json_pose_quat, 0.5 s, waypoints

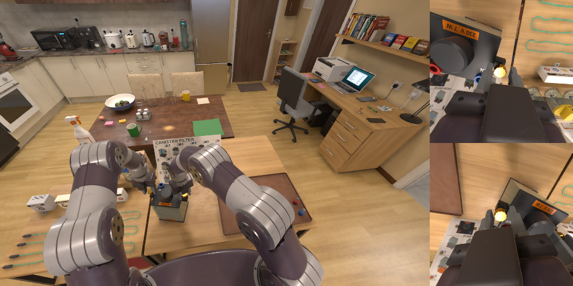R 439 81 959, 0 0 -100, -37 93 0, 37. L 482 248 961, -1 0 -100, 11 99 0, 37. Base. Camera 25 -10 1687, 71 -10 -69, -14 -99 0
{"right": {"position": [0.439, 0.081, 0.959], "rotation": [0.001, 0.189, -0.982, 0.001], "gripper": 0.037}, "left": {"position": [0.482, 0.248, 0.961], "rotation": [0.007, -0.056, -0.998, 0.001], "gripper": 0.037}, "base": [0.000, 0.000, 0.000]}

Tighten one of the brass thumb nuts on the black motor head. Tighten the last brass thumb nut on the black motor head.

{"right": {"position": [0.439, 0.081, 0.958], "rotation": [0.002, 0.172, -0.985, 0.000], "gripper": 0.000}, "left": {"rotation": [0.008, -0.071, -0.997, 0.000], "gripper": 0.000}}
